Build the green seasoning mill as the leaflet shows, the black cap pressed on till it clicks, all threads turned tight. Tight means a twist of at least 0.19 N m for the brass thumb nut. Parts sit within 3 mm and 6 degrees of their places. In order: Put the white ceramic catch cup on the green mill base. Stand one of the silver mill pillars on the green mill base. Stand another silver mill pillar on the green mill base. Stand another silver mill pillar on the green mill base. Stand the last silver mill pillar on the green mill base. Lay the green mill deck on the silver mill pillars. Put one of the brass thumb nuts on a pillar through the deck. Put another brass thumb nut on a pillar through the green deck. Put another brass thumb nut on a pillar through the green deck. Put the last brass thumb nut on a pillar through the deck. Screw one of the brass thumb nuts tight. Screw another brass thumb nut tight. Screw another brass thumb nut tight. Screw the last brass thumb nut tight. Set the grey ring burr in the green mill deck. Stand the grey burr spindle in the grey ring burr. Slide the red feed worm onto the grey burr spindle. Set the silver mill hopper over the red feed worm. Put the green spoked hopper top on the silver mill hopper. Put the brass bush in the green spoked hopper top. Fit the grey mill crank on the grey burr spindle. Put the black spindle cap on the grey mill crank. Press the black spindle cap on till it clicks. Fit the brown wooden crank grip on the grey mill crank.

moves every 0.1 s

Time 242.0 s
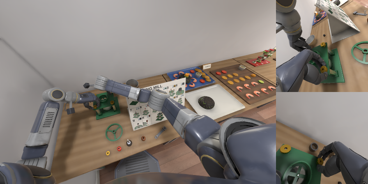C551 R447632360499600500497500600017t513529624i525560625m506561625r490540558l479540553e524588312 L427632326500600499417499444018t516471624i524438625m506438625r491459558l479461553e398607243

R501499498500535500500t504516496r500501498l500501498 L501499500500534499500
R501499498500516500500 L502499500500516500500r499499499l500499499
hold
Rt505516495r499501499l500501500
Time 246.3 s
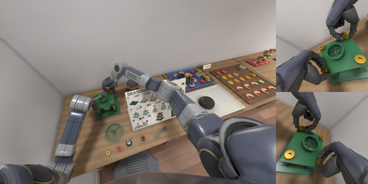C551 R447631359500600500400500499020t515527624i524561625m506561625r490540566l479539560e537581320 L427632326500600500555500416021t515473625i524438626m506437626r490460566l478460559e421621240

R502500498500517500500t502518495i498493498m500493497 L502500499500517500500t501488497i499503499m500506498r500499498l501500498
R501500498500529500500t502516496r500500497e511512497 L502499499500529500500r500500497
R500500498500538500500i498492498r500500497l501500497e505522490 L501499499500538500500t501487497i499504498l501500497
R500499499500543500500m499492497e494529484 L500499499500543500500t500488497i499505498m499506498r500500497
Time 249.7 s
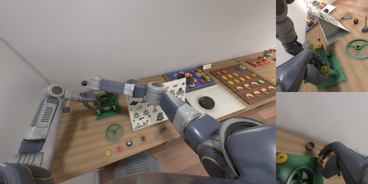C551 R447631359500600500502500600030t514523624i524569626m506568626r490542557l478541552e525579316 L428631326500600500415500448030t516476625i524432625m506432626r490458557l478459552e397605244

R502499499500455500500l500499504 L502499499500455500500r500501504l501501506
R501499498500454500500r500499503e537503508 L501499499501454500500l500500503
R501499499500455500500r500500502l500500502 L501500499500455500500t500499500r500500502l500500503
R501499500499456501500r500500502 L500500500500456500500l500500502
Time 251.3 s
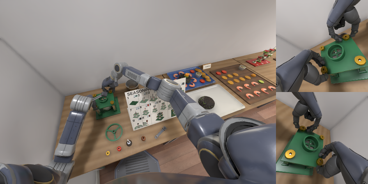C551 R447631359500600500400500497030t515524624i524569626m506570626r490540566l478539559e537579321 L427631327500600501557501418030t516476625i523430625m506431625r490460566l479461559e420621241

R501500499 L501500499
R501500499i500493500m500494500 L501501498499501500500i500505500m500506500
Rt500501500i500493499m500494499 Lt500500499i500505500m500506500
R500500499t500499500i500493500m500494500 L500501499i500505500m500501500
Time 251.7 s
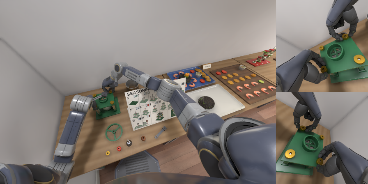C551 R446631359500600500400500497020t515528624i524563626m506563625r490540566l478539559e537580321 L427631326500600500556500417021t515472625i523436626m506436626r490460566l479461559e419621241

Ri499499500m500495500 Lt500497499i500501500m500501499
R501500500500502500500t501506499i499498499m500499499 L501500499500502500500t500489498i500501499m500503498r500500499
R502500499500509500500t501514497i499496498m500498498r500500497l501501498 L501500499500509500500t501484496i500503498m500506497r500500497l500500497
R502500499500518499500t502517496i499493498m500497498 L501500499500517500500i499505498m500506498l501500497
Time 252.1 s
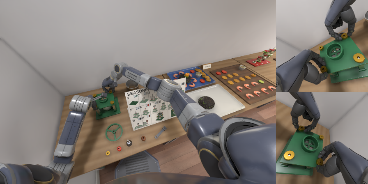C551 R446632359500600500400500500019t515527624i524561626m506561625r490540566l478539559e538580321 L427632326500600500553500415019t515471624i524437625m506437625r490460565l479461559e420621240

R501500499500528499500t502512497i499494498r500500497l501501497 L501499499500528500500t501488497r500500497
R500500499500536500500i499493498m500495498r500500497e509514495 L501499500500537499500t500488497r500500497l501499497e485494488
R500500499500541501500t503512497m500494498r500500497l500500498e499527487 L501500500500541499500
R500500499500545500500t503514497i498492498r500500497l500500498e488527484 L501500499500544500500t500486497i499506499m500506498r500500497
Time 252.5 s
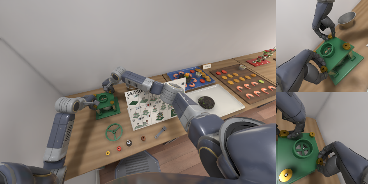C551 R446632359500600500414500551018t514529624i525561626m506562625r490540562l479540556e542586319 L427632327500600499503499400018t516470624i523437625m506437625r490460561l479460555e414619235

R501500499500547500500t503515496m500493497r500500497l500500498 L501499499500546500500t500484495i499507498m500507497r500499497l500500498
R501500500500547500500t504516495i498491497l500501498 L501499499500546499500t500483495l500500498
R501500500500546499500r500501497l500501498 L502500500500546499500r500499497l500500498
R501500499500546499500l500501498 L502500499500546499500m499508497l500499498
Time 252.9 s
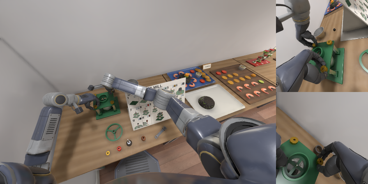C551 R446632360500600499459500591017t514529624i524560626m506561625r490540559l479540554e532589314 L427632326499600499446499416018t516469624i523437625m507437625r490459558l479460553e401610238

R501499499500547499500 L502499499500546499500
R501499499500546500500i498492497r499501498l500501498 L502499499501545499500r499499499
R501499498500531500500 L502499499501531499500e490482524
R502499497500512499500
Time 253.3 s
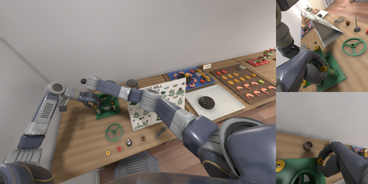C551 R447632360499600500526500596017t514529624i524560625m506561625r490542556l478542551e516585309 L427632326500600499405500470017t516469624i523437625m506437625r490458556l478459551e394601249

R502499498 L503499499500502500500i499508498r500498499l500499500
Rt504512497i499494498m499495498r500502500
R501499498500500500500
Rr500501500
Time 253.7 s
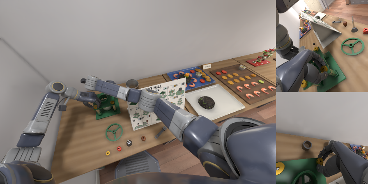C551 R447632359500600500528500596018t514529624i524561626m506561625r490543556l478542551e515584309 L427632326500600499404500472017t516470625i523437625m506438625r490457556l478458551e393600249

Re499492504
R501499499e500487507
Rt503511497e500487507
Re500488506
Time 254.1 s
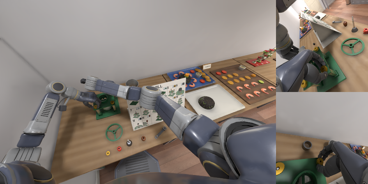C551 R447632359500600500528500596018t515529624i524561626m505561625r490543556l478542551e515580311 L428632326500600499404500472017t516470625i523437625m506438625r490457556l478458551e394600249

hold
Lt499484495m500507498
hold
hold
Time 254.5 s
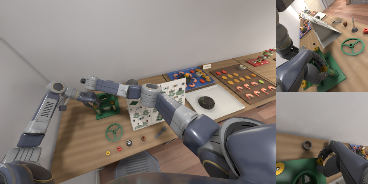C551 R447632359500600500528500596018t515529624i524561626m505561625r490543556l478542551e516579312 L428632326500600499404500472017t515469624i523437625m506437626r490457556l478458551e394600249

Rt502507499i499495499m500497499 Lt499489497i499505498m500505498
Rt500502500i500499500m500499500 Lt500498500i500501500m500501500
R502498498t500499500i500501500m500501500 L501498499t500501500i500499500m500499500
R502498498500498501500t500498500i500503500m500503500 L501498500501498500500t500502500i500497500m500497500
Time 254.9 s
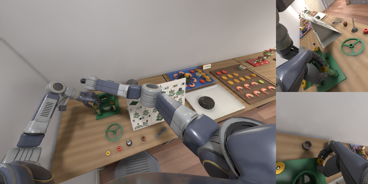C551 R447632359500600500528500596020t514527624i524563626m505563625r490543556l478542551e516579312 L428632326500600499404500472021t515472625i524436626m506436626r490457556l478458551e394600249

R502499499500492501500t500497500i500504500m500504500 L501498500501492501500t500503500i500496500m500496500
R502499499500483500500t500495500i500506500m500506500r500500501l500500501 L501499499500483501500t500505500i500495500m500495500r500501501l500500501
R501499499500470500500t501497500i500506500r500498503l500498504 L502500498500470500500r500502504l501502503
R501499499500460500500t501499500r500498506l500499503e539506513 L502499499500460500500t500502500r500501503l500501503
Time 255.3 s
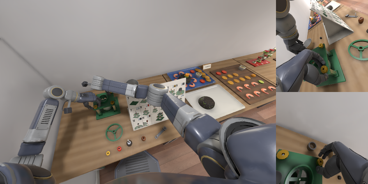C551 R447632359500600500494500600031t514523624i524569626m506569625r490542558l478541553e524582315 L428632326500600500419500441030t515476625i524431626m506432626r490458558l478459553e396605243

R502500498500456500500m501501500r500499504l500499504 L501499499500456500500r500502506l501502505
R502499499500455501500r500500502 L501499500500455500500m501498500r500501504l500501503e522521479
R501499500500455501500r500500502l501498504 L501499500500455500500r500500504
R501500500500456501500i499499499e522498505 L501500500500456501500r500500502l500500502
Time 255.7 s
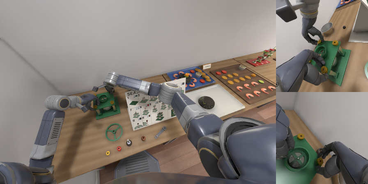C551 R446631359500600500433500574031t515524624i524570626m506569625r490541562l478539557e540584319 L427631327500600500474500403031t515476625i524431626m507430626r490459563l478461557e406614234

R501499499500458501500r500500502l501499503 L501500499500458501500r500501503
R501498500500461501500r500500502e505494503 L500499499500460500500r500500502
R501499499500462500500r500500502 L500500499500462500500m500501500r500500502l501500502
R501499500500462500500r500500502 L500500499500462501500r500500501
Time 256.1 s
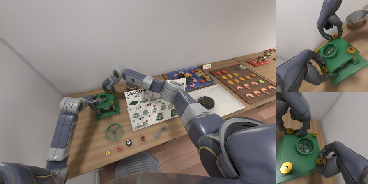C551 R447632359500600500405500531030t515524624i523569625m506569625r490541564l479539559e542582321 L427631327501600500526500404031t515476625i524431626m507430626r490459565l478461558e417620236

R501500499500465500500 L501500499500465501500e505501520
R500499498500478501500r500499501 L500499499500479501500
Rr500499501
hold
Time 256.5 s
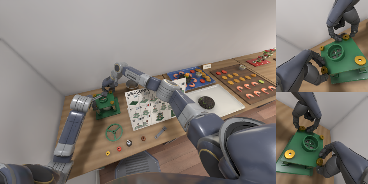C552 R446631359500600499400500497030t515524624i523569625m506569625r490540566l479539559e537580320 L427631327500600500556500417030t515476625i524431626m507431626r490460566l479461560e419620241

hold
hold
Rt500501500i500501500m500499500 Lt500497500i500501500m500502500
Rt500505500i500497500m500495500 L501500499t500493500i500506500m500506500
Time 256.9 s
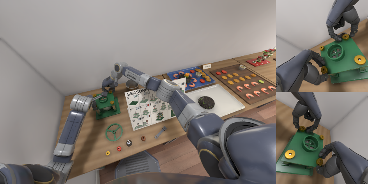C551 R446631359500600499400500498030t515524624i523569625m506569625r490540566l479539559e537580320 L427631327500600500556500417028t515475625i524431626m507432626r490460566l479461560e418620241

R501500499501500500500 L501501499
R501500499t500505500m500495500 L501501499500500499500t500496500i500506500m500506500
R501500499t500499500i500496500m500495500 Lt500500499i500506500m500506500
R501500499500501500500t500499500m500495500 L501500499500501500500i500506500m500501499
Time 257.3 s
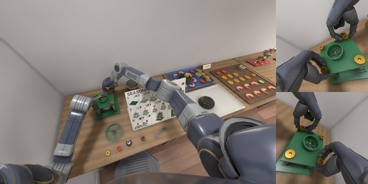C551 R446632359500600500400500498022t515527625i523565625m507563626r490540566l479539559e537580320 L427632327500600500556500417020t515473625i524438626m507438626r490460566l479461560e419620241

R501500499500502500500i500497501m500499500 L501500499500502500500t500493498i500502499m499503498
R501500499500508500500i500496501 L501500499500508500500t501485497i499503499m499504498r500500498l500500498
R502500499500517500500i500496500 L501500499500516500500t501481496i499505498m499507498r500500497
R502500498500527500500i500493500 L501500498500527500500t501486496i499505498m500505498l501500497
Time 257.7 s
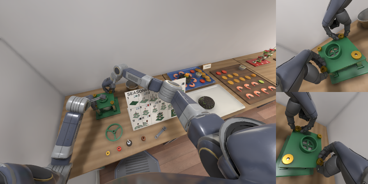C551 R446632359500600500401500516021t515526625i524562626m507563626r490540566l479539559e540582320 L427632327500600500540500408017t516470625i524438626m506438626r490460564l479461558e419621238

R501500499500535500500t501506499i500497499m500497499e509515494 L501500499500536500500t500485496i499507497m500507497r500500497e485494486
R501499500500540500500t501512498i499494498m499494498r500500498l500500498e498525488 L501500500500540500500t500484495i499508497m500508497r500500497l501499498
R501500500500543500500t502517495i498493496m499491496r500500497l501500497 L501500500500542500500t500483495l500500498
R501499500501545500500i498492497 L501499499501544499500m500508497r500500497l500500498
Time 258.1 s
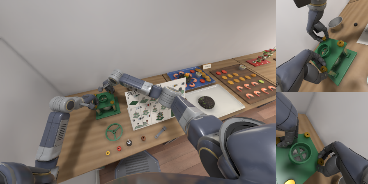C551 R447632359500600500423500563018t514528624i524560626m506562626r490540564l479539558e541589317 L427632327500600499488499401017t516470625i524438625m506438625r490460561l479460555e410616234

R501499500501546500500t502516495i499491497m500490496r500500497l501501497 L501499499501546499500l500500498
R501499500500546500500t502516496r500500497 L501500499500546500500r500499497l500499498
R502499500500546500500l500500498 L502500499500546500500
R502499500500547500500r500500497l500500498 L502499499500546499500i498508498r500499498l500499498
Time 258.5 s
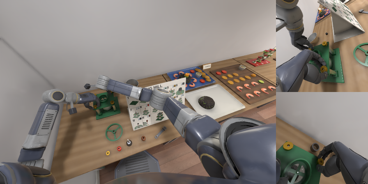C551 R447632359500600500489500599017t514528624i524559625m507562625r490540561l479540554e529588314 L427632326500600499422499437017t516470625i524438625m506438625r490459558l479459553e398607240

R501499500500547500500 L502499499500546499500
R501498499501534500500t502512497i498495498m499493497r500501497l500501498 L502499500501534499500t499483495r499499498l500499498e489479527
R502498498501515500500l500501498 L502499500501516500500
Rr500501498 L503499499
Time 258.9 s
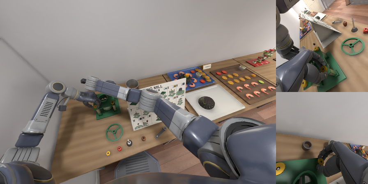C552 R447632359500600500529500596018t514528624i524560625m506562625r490541558l478540552e516584309 L428632326501600500404501473017t516470625i524438626m506438625r490458556l478458551e393599249

Ri499494498r500501498l500501499 Li498508497r500498499
Rl500501499
Ri499493498r499501499
Re499494503
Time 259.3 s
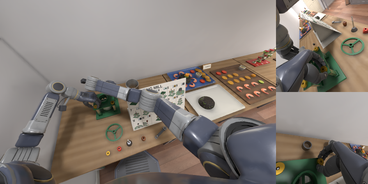C552 R447632359500600500529500596018t515528624i524560625m506562625r490542556l478542551e515584309 L428632326500600500404500473017t516470625i524438625m506438625r490457556l478458551e393599249

R501499499e500489506
Rt501511497r500502500e500487507
Re500488506
hold
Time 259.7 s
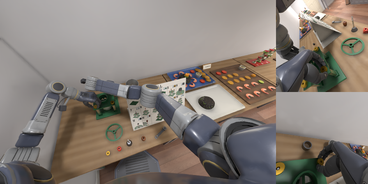C551 R447632359500600501529499596018t515528624i524560625m506562625r490543556l478542551e516579312 L428632326500600500404500473017t516470625i523438625m506438625r490457556l478458551e393599249

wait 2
Rt500506499i499497499m500496499 Lt499491498i499504499m500504499
R502498498t501500500i500500501m500499500 Lt501500500i500501500m500501500
Rt500498500i500502500m500502500 L501498499t500501500i500498500m500499500
R502498498499498500500t500497500i500502500m500503500 L501498499500498500500t500502500i500497500m500497500
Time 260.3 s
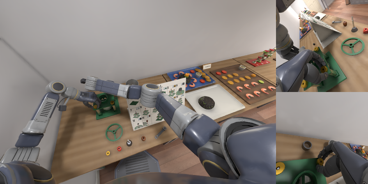C552 R447632359500600500528500596021t515526625i524562626m506563626r490543556l478542551e516579312 L428632326500600500404500472021t516472625i524437626m506437626r490457556l478458551e393599249

R502498498499492500500t500496500i500504499m500504499 L501499499500491500500t499503500i500496500m500496500
R502498499500483500500t500496500i500508500m500506500r500499502l500499501 L501499499500483500500t499505500i500495500m500494500r500501502l500501501
R502499499500470500500t500499500r500497504l501497503e531506512 L502499499500470500500t499504500r500504504l501503503
R502499499500459500500i500504500m500503500r500499503l501498505 L502499498500459500500t500502500r500501505l501502505
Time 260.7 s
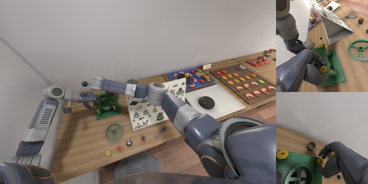C551 R447631359501600500494500600031t515523624i524569626m506569626r490541559l478540553e524581316 L428632326500600500419500441030t515477625i524432625m506431626r490459558l478460553e395603243

R502500499500455501500r500497504e541507511 L502499499500455500500i500499500r500501503
R501499499500454501500r500498504l500500502 L501499500500455501500m500499500r500500506l500500502
R501499500500455501500r500498504l500501503 L501500500500455501500l500500503
R500500500500456501500r500500502e522499504 L501500500500456500500r500501505
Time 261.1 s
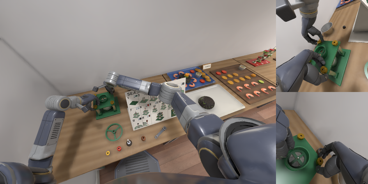C551 R447631359501600500432501574031t515524624i524569626m506570625r490539563l478540557e540583319 L427632327500600500474500403031t515477625i524431625m506431626r490460564l478461557e405613234

R500500499500458501500r500500502l500500503e514493505 L500499500500458500500r500500502l500500503
R501498500500460500500 L500499499500460500500
R501498500500462500500r500500502 L500500499500461501500
R501499499500462500500r500501501 L500500499499462501500l501500501e510504519
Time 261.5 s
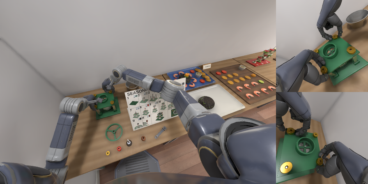C551 R447631359501600500403501523031t515524624i524569626m506570625r490539565l478539559e542581321 L427632327501600500534500406031t515477625i524431625m506431626r490460566l478461559e416620236

R501500499500465501500r500501501l501500501 L500500499499465501500
R500499499500478501500 L500499499500479501500
hold
L501499498500499500500
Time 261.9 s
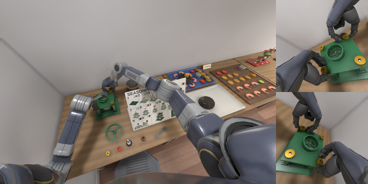C552 R447632359500600500400500497031t515524624i524569626m506570625r490540566l479539560e537580320 L427631326500600500557500418031t515477625i524431625m506431626r490460566l479461559e418620241

hold
hold
R501500499t500505500i500494500m501495500 L500500500t500492500i500505500m500506500
L500501500
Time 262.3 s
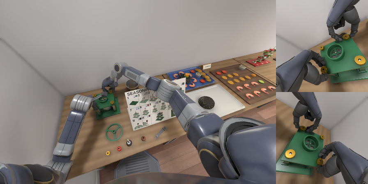C551 R446632359500600500400500497026t515526625i524567626m506568626r490540566l479539560e537580320 L427631327500600500557500418025t515473625i524433626m506433626r490460566l479461559e418620241

Rt500505500i500494500m500495500 L500501499500501500500i500506500m500506500
R501500498500501501500t500500499i499494500m500494500 Lt500499499i500506500m500506500
Ri500494500m500495500 Li500506500m500501500
R501500499500502500500i500499500m500494500 L501500500500502500500t500492498i500502499m500502499
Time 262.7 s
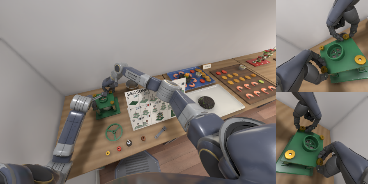C551 R446632359499600500400499498020t515526624i524561626m507562626r490540566l479539560e537581320 L427632327500600500556500417020t515473625i524439626m506437626r490460566l479461559e418620241

R501500499500508500500t501506499i500498499m500499499 L501500499500508500500t501484496i499503498m500504497r500500498l500500498
R501500499500516500500t501513498i499496498m500498498r500500498l500500498 L501500499500516500500t501481495i499504498m500506497r500500497
R502500499500527500500t502514497i499495498m500497497r500500497 L501499499500527500500t500485497i499504499m500505498l501500497e490497487
R501500498500536500500l501500497e509514495 L501499499500536500500t500486496i499505498m500506498r500500497
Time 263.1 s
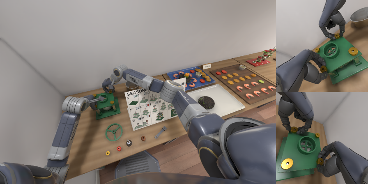C551 R447632359500600500404500529018t514529624i524561626m507563625r490540564l479539558e541582320 L427632327500600499528499404018t516470625i524437626m506437625r490460563l479461557e416620237

R500499499500540500500i499494498m499494498r500500497e499524488 L500500500501541500500t500485496i499506498r500500497l501500498
R500499499500543500500t503512497i498492498m499493498r500500497l501500498 L500500500501543500500t500483495i499507498m500508497l500500498
R500499499500545500500t503514496m499492497l500500498 L501499499500544500500r500500497l500500498
R500499500500546500500t504515496i498491497r500500497l500500498 L501499500500545500500l500500498
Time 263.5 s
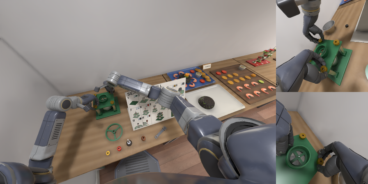C551 R447632359500600500434500575018t514529624i524561626m506562625r490540561l479540556e539589317 L427632327500600499472499404017t516470625i524437625m506437625r490460561l479461555e406614234

R501499500500547500500m500492497l500500498 L501500500500546499500r500499497l500499498
R501499499500547500500r500501497l500501498 L501500499500547499500l500499498
R501499499500547500500l500501498 L502499499500547500500
R501499499500546499500 L502499500500546500500i498507498r499499498l500499498e482474534
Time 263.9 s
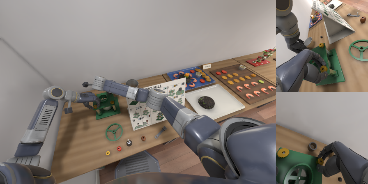C551 R447632360499600500498500600017t514529624i524560625m506562625r490541558l479540553e525587313 L427632326500600499417499445017t516469625i524437625m507437625r490459558l479460552e395603243

R502499498500534499500r500501498l500501498 L502499500501534499500
R502499498500516500500 L502499499501516499500
R502499498 L503499499r500498499l500499500
Rt503511498i499495499m500495498r499501499
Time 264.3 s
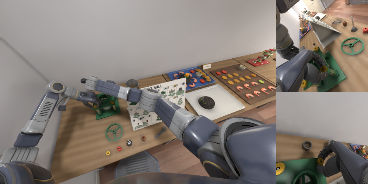C551 R447632359499600501529500596017t514529624i524560625m506562625r491541556l478541551e516584310 L427632327500600500404500473018t516470625i523437625m507437625r490458556l478458551e392598249

R501499498
Ri499494498r499502499
Re498493503
Re499488506
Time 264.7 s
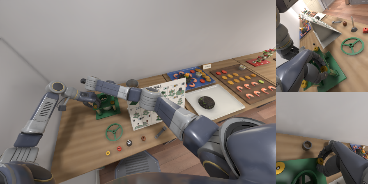C551 R447632359500600501529500596018t515529624i524561626m507563625r490543556l478542551e516583310 L427632327500600500404500473018t516470625i523437625m507437625r490457556l478458551e392599249

Rt503512497i498492498m499493497e500487507
Re499488506
hold
Rt503510497i499493497m500494497
